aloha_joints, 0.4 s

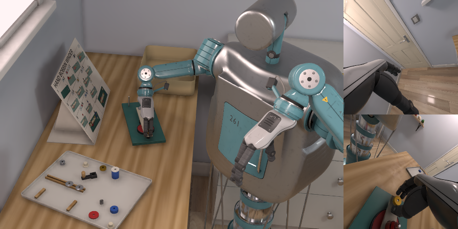R joints -50 28 52 107 93 -80 -89, 128 -477 52, 0 0 -100, 63 77 0, 30, tips 15 24 125, 24 69 125, 6 69 125. L joints 107 55 -51 116 84 -111 54, 426 267 504, 0 0 -100, -100 0 0, 96, tips 15 12 123, 21 -106 124, 4 -106 125. Torso joints 342. Base. Camera 1133 766 1188, -56 -62 -55, -76 65 5
[1.862, 0.968, -0.899, 2.016, 1.460, -1.936, 0.943, 1.00, 0.015, 0.012, 0.123, 0.021, -0.106, 0.124, 0.004, -0.106, 0.125, -0.868, 0.486, 0.907, 1.869, 1.616, -1.388, -1.558, 0.31, 0.015, 0.024, 0.125, 0.024, 0.069, 0.125, 0.006, 0.069, 0.125, 0.342, 0.000, 0.000, 0.000]

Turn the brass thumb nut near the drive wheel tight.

[1.862, 0.967, -0.900, 2.015, 1.459, -1.936, 0.943, 1.00, 0.015, 0.012, 0.123, 0.021, -0.106, 0.124, 0.004, -0.106, 0.125, -0.854, 0.632, 0.834, 1.800, 1.650, -1.524, -1.810, 0.32, 0.015, 0.023, 0.124, 0.024, 0.070, 0.125, 0.006, 0.069, 0.125, 0.342, 0.000, 0.000, 0.000]
